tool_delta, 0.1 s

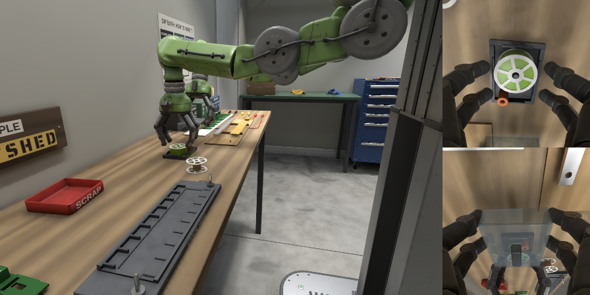R -94 192 911, -9 94 -33, 96 0 -26, 67, tips 18 -42 146, 18 41 146, -18 41 146, -18 -42 146. L -136 219 755, -1 100 3, -98 -1 21, 60, tips 19 39 146, 18 -38 146, -18 -36 146, -18 37 146. Base. Camera 267, 0 31 95, 100 1 0

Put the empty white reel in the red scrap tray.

R500500500500500500485t500539488i500444476m500444476r500558474 L507492474498493485523t500511500i500488500m500487500r500513500 B500500500
